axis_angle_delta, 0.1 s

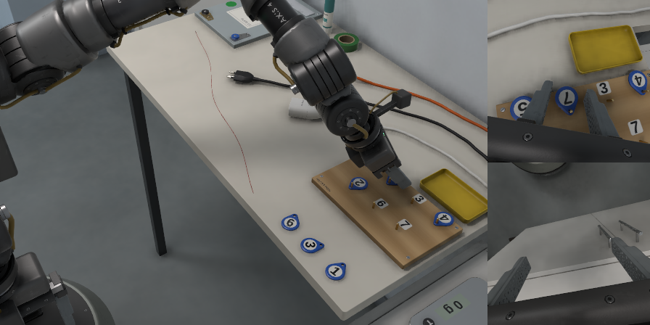R 504 85 118, 0 0 -100, 0 100 0, 110. L 486 763 33, 26 56 -79, 91 -42 0, 44. Camera 954 127 755, -61 39 -69, 54 84 -1

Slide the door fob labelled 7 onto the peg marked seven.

right position: 0.0 0.0 0.0
left position: 0.0 0.0 -0.5; rotation: 0.66 -0.68 -0.33 0.1
